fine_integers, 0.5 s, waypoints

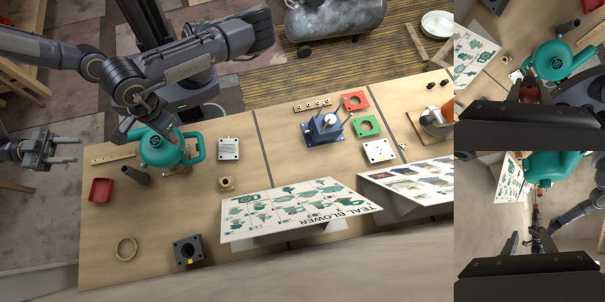R 405 -196 336, 18 98 -7, -98 18 -1, 45. L 421 76 344, 0 0 -100, -72 -69 0, 32. Base. Camera 714 242 888, -36 -3 -93, 19 98 -10
40484,-19620,33605,-11227,13384,10392,4521,42056,7557,34356,-28871,12348,-73,3183,0,0,0

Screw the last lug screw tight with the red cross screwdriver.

40508,-19614,33604,-11231,13383,10393,4521,42092,7536,35113,-28938,12165,-17,2227,24,20,4
